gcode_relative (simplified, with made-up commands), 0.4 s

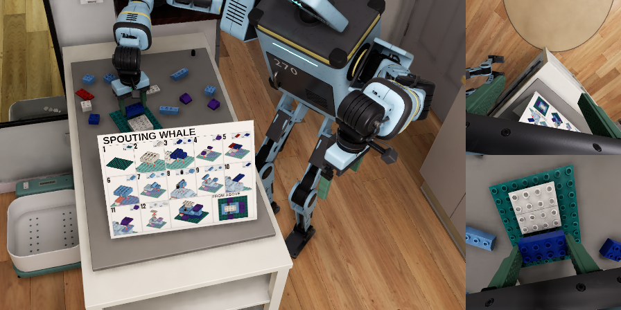R 517 -371 72, -1 -1 -100, 95 -32 -1, 62. L 583 395 380, 0 0 -100, 100 -10 0, 110. Base. Camera 1365 647 1296, -55 -39 -74, -63 78 6

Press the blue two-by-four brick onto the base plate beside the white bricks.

T1 G91 G1 X0.8 Y-1.0 Z-9.1 A0.0 B0.0 C-0.5 S52.2
